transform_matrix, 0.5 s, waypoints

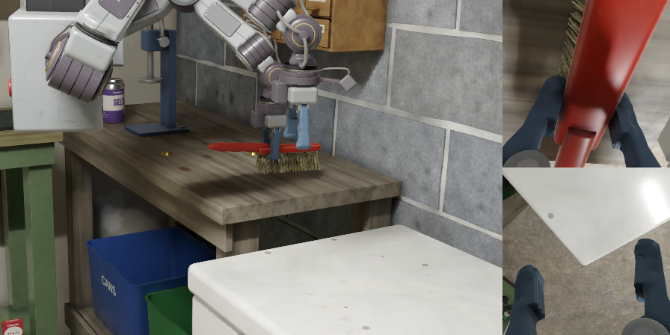R 407 -289 204, 0 0 -100, 0 -100 0, 72. L 463 136 73, 0 0 -100, 18 -98 0, 31. Base. Camera 51 -1563 494, 20 95 -25, 98 -20 3
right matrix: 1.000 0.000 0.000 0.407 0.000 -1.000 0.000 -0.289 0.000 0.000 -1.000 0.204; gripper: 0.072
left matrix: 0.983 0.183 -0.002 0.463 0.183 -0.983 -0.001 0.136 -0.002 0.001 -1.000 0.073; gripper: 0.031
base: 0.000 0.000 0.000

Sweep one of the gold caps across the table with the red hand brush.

left matrix: 0.984 0.175 -0.001 0.462 0.175 -0.984 0.003 0.137 0.000 -0.003 -1.000 0.074; gripper: 0.000
base: 0.013 -0.035 -0.014
